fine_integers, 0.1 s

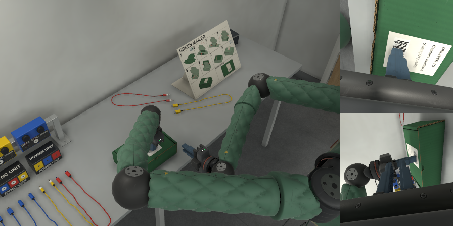R 623 251 162, 98 -1 -18, -18 0 -98, 13. L 767 313 89, 0 0 -100, 100 -1 0, 0. Base. Camera -3 925 1296, 52 -48 -71, -68 -73 0
62280,25114,16191,-13331,13461,-11303,1302,76707,31319,8863,22362,22035,-57,0,0,0,0

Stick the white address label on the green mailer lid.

62248,25165,16203,-13330,13452,-11307,1302,76768,31359,9658,22359,22025,-54,11,5,4,-1
